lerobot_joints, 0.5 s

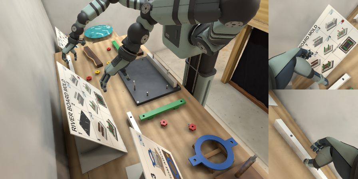R joints 114 37 38 71 27 -9 -52, 657 -321 92, 0 0 -100, 99 10 0, 38, tips 12 14 105, 17 65 105, 3 64 106, -11 65 102. L joints 151 40 47 117 58 -4 -18, 498 208 259, 0 0 -100, -100 -1 0, 81, tips 13 10 103, 18 -89 104, 3 -89 105, -11 -90 102. Torso joints 743. Base. Camera 589 694 681, -23 -69 -69, -92 38 -7
{"right_j1.pos": 113.8, "right_j2.pos": 37.5, "right_j3.pos": 38.4, "right_j4.pos": 71.0, "right_j5.pos": 27.3, "right_j6.pos": -8.5, "right_j7.pos": -51.9, "right_grip.pos": 47, "right_thumb_x.pos": 12.3, "right_thumb_y.pos": 14.1, "right_thumb_z.pos": 104.5, "right_index_x.pos": 17.2, "right_index_y.pos": 65.0, "right_index_z.pos": 105.3, "right_middle_x.pos": 3.3, "right_middle_y.pos": 64.2, "right_middle_z.pos": 105.5, "right_ring_x.pos": -10.5, "right_ring_y.pos": 65.3, "right_ring_z.pos": 102.1, "left_j1.pos": 151.2, "left_j2.pos": 39.6, "left_j3.pos": 46.6, "left_j4.pos": 117.4, "left_j5.pos": 57.9, "left_j6.pos": -4.3, "left_j7.pos": -17.7, "left_grip.pos": 100, "left_thumb_x.pos": 12.6, "left_thumb_y.pos": 10.3, "left_thumb_z.pos": 103.3, "left_index_x.pos": 17.8, "left_index_y.pos": -89.0, "left_index_z.pos": 104.3, "left_middle_x.pos": 3.3, "left_middle_y.pos": -89.5, "left_middle_z.pos": 105.3, "left_ring_x.pos": -10.6, "left_ring_y.pos": -90.1, "left_ring_z.pos": 102.1, "t1.pos": 742.8, "forward.pos": 0.0, "left.pos": 0.0, "turn_left.pos": 0.0}

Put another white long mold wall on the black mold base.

{"right_j1.pos": 109.3, "right_j2.pos": 34.2, "right_j3.pos": 38.8, "right_j4.pos": 63.9, "right_j5.pos": 24.9, "right_j6.pos": -10.9, "right_j7.pos": -51.9, "right_grip.pos": 47, "right_thumb_x.pos": 12.4, "right_thumb_y.pos": 13.9, "right_thumb_z.pos": 104.5, "right_index_x.pos": 17.2, "right_index_y.pos": 65.1, "right_index_z.pos": 105.3, "right_middle_x.pos": 3.3, "right_middle_y.pos": 64.3, "right_middle_z.pos": 105.5, "right_ring_x.pos": -10.5, "right_ring_y.pos": 65.4, "right_ring_z.pos": 102.1, "left_j1.pos": 151.3, "left_j2.pos": 39.7, "left_j3.pos": 46.7, "left_j4.pos": 117.5, "left_j5.pos": 57.9, "left_j6.pos": -4.3, "left_j7.pos": -17.7, "left_grip.pos": 100, "left_thumb_x.pos": 12.6, "left_thumb_y.pos": 10.3, "left_thumb_z.pos": 103.3, "left_index_x.pos": 17.8, "left_index_y.pos": -89.0, "left_index_z.pos": 104.3, "left_middle_x.pos": 3.3, "left_middle_y.pos": -89.5, "left_middle_z.pos": 105.3, "left_ring_x.pos": -10.6, "left_ring_y.pos": -90.1, "left_ring_z.pos": 102.1, "t1.pos": 742.8, "forward.pos": -0.2, "left.pos": 0.2, "turn_left.pos": 0.0}
